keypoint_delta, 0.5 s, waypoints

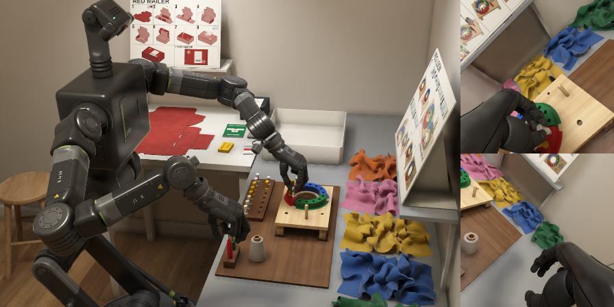R -43 829 1150, 0 100 0, 100 0 -5, 30, tips 15 24 124, 23 69 126, 6 69 125, -10 40 66, -21 39 59. L 157 917 1522, 2 100 0, -93 2 36, 3, tips 14 -37 124, 24 -54 125, 6 -56 125, -11 -43 56, -22 -42 51. Base. Camera 1039, -2 46 89, 100 5 0

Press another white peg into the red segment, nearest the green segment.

R500500500505500500496500500t500500500m500499500r500500500l499500500 L500503500504500499495500502t502485495i498507497m499508497r500500500l501501500 B500500500
